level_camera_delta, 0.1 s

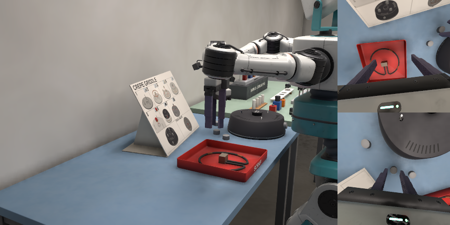R 215 454 1569, 0 100 0, 49 0 -87, 45. L 173 364 1309, 0 100 0, 45 0 89, 128. Base. Camera 502, 0 25 97, 100 0 0

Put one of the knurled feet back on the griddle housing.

R501519502 B500500500
